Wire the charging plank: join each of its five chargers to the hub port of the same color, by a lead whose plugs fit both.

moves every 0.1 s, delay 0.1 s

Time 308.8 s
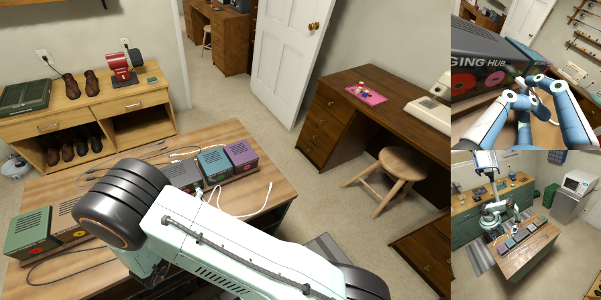C549 R474657332546501589589500454015t500528601i511500643m493500642e461571279

hold
hold
R500500500
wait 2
R499500499
hold
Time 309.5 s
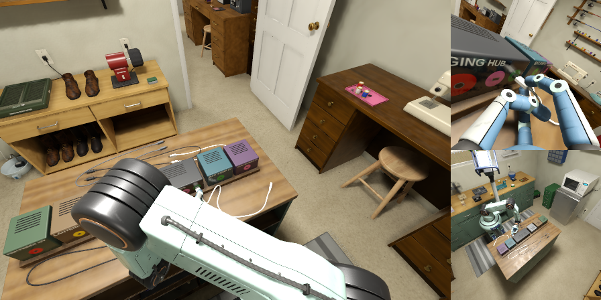C549 R474657332546501589589500454015t500528601i511500643m493500642e461571279

R499500499
R498499500
R499500500
R501501501
hold
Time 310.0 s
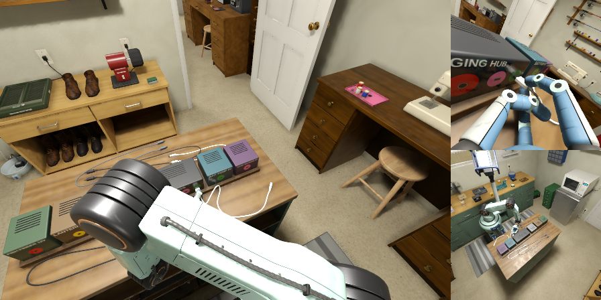C549 R473656332546501589589499454015t500528601i511500643m493500642e461571279

R501500501
hold
R499499501
R497499500
R496500499
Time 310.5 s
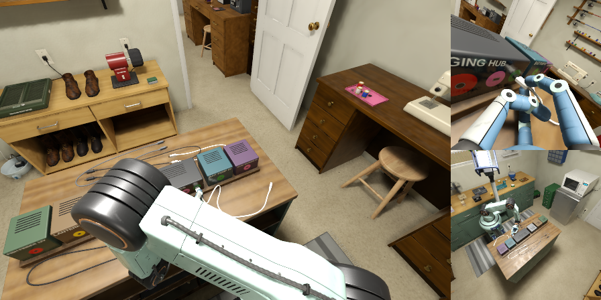C549 R473656332546501589589499454015t500528601i511500643m493500642e461571279

R497501500
hold
R501501503
R503501504
hold
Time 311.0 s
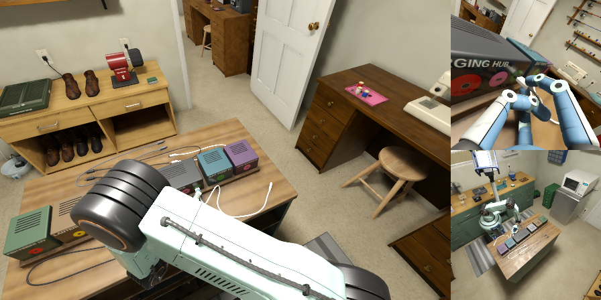C549 R473656332546501589589499454015t500528601i512500643m493501642e461572279

R500501502
R497501501
R495500501
R497500502
R500500503
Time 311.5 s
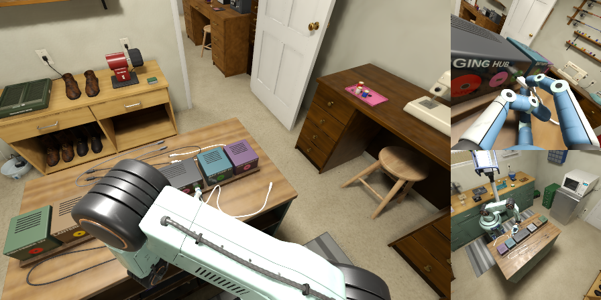C549 R472657333546501589589499454015t500528601i512501643m494502642e461572279

hold
hold
hold
R498501502
R497501503
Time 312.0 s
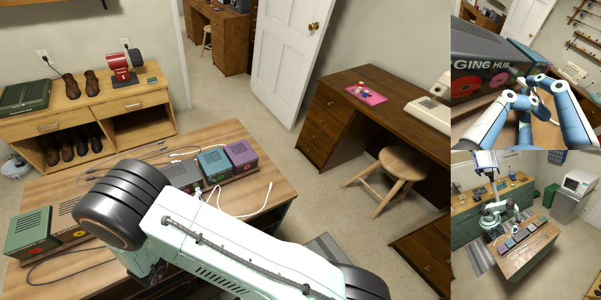C549 R472656333546501589589499454015t500528601i512501643m494502642e461572280

R500501504
R503501505
R502501505
R500501504
R497502503
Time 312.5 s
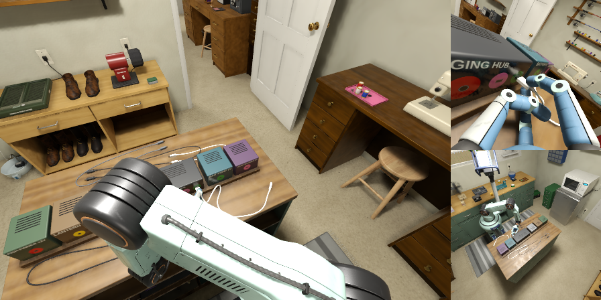C549 R473657333546501589589499454015t500528601i512502643m494503642e461572280

R495502502
R496501503
hold
R501500505
R503500506
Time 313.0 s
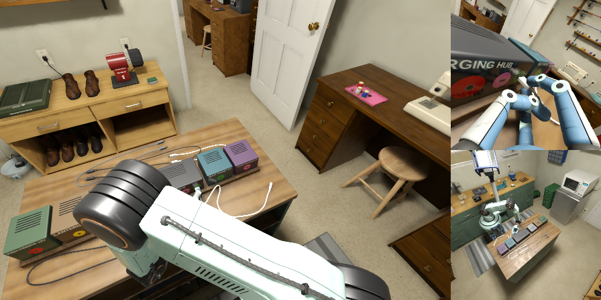C549 R472657333546501589589500454015t500528601i512503644m494503642e461573280

R502500506
hold
R497500504
R495501503
R495501503
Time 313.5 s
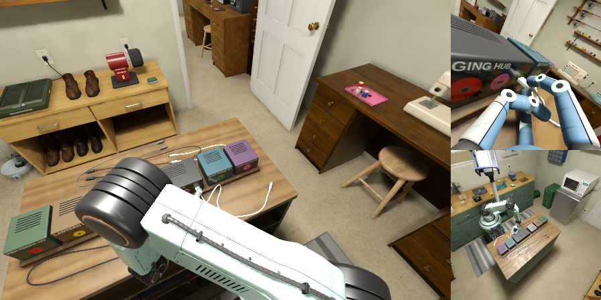C549 R472657334546501589589500454015t500528601i512503644m494503642e461572281

R498501503
R501501505
R503500506
hold
hold
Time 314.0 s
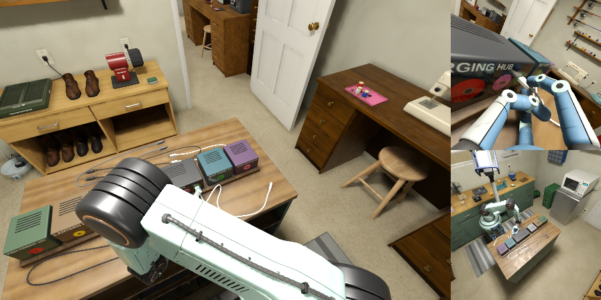C549 R472657335546501589589500454015t500528601i512503644m494503642e461573281

R499500504
R498500503
R499500502
R500500501
hold
hold
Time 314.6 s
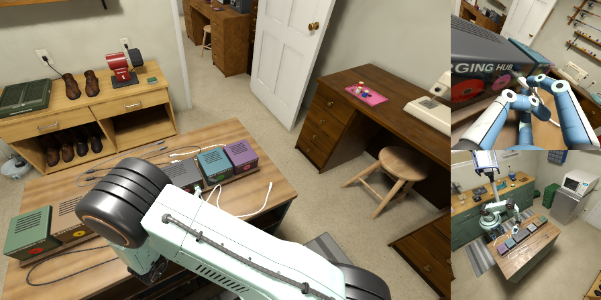C549 R472657334546501589589500454015t500528601i512502643m494503642e461572280

R501500499
R502500497
R501500497
hold
hold
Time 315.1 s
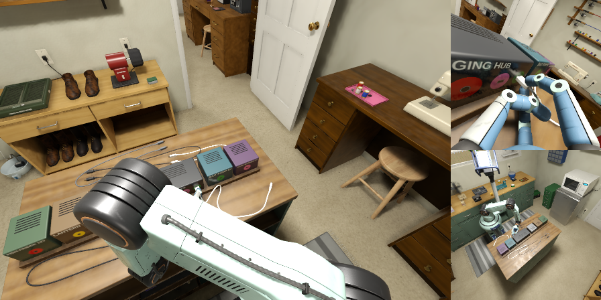C549 R472657333546501589589499454015t500528601i512500643m493500641e461572280

Rt500500502i509505499m489506502
Rm491506500
Rm492506499
Ri507505500m488507502
Rt500500498i501502501m484508504
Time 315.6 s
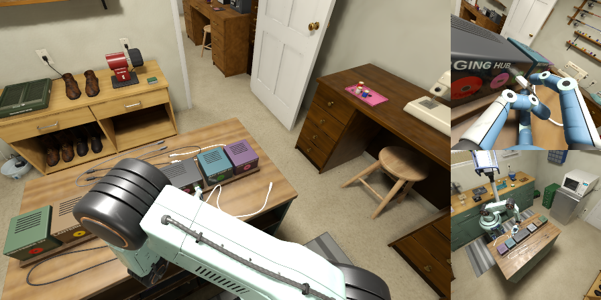C549 R472657333546501589589500454024t500528603i520505642m488505640e461572280

Rm480509507
Ri498499501m481507506
R501503499m483504505
Rm486501503
Rt500500501m491497501
Ri499500500m495495499
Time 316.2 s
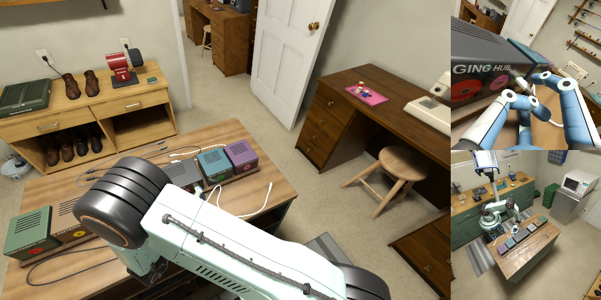C549 R472656333546502589589499454033t500528601i520505643m477511647e461571280

Rt500500501
R499503497
R492503485m493498500
R486500473502500500500m493498500
R489490476m493497500
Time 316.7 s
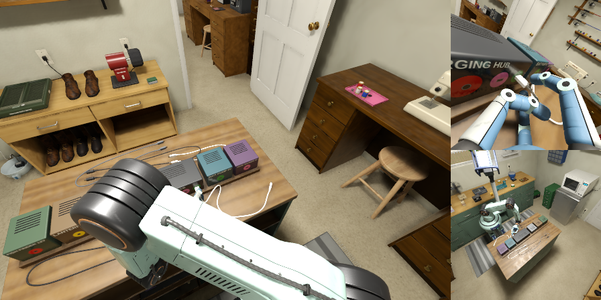C549 R471657331546502589589499454029t500528602i519505643m481506646e460571277

R497479486
R502472494i499501501
R502473496i498502502
R501485497i497502503
R500495498i497502502
